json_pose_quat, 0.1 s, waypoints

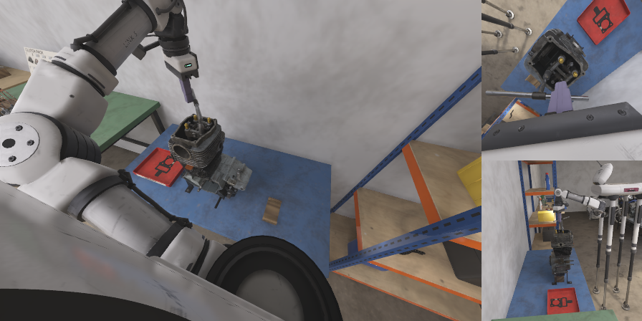R 619 347 540, -1 0 -100, 52 85 0, 0. Base. Head 21 50. Camera 242 28 795, 60 23 -77, 36 -93 0
{"arm": {"position": [0.619, 0.347, 0.540], "rotation": [0.004, -0.272, -0.962, 0.000], "gripper": 0.000}, "base": [0.000, 0.000, 0.000], "head": [0.371, 0.872]}

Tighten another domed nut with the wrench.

{"arm": {"position": [0.624, 0.343, 0.540], "rotation": [0.001, -0.266, -0.964, -0.005]}, "head": [0.373, 0.871]}
